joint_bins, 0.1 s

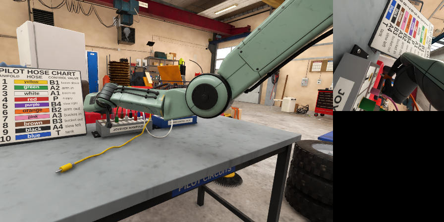R joints -17 38 54 -54 -31 -16, 909 110 947, 63 -68 -38, 75 66 6, 1, tips 24 43 128, 24 71 131, 8 54 75, -13 52 66. Torso joints 650. Camera 133 435 1100, 71 -68 -18, -69 -73 4

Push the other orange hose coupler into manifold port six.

128 128 128 128 128 128 0 128 128 128 128 128 128 128 128 128 128 128 128 128
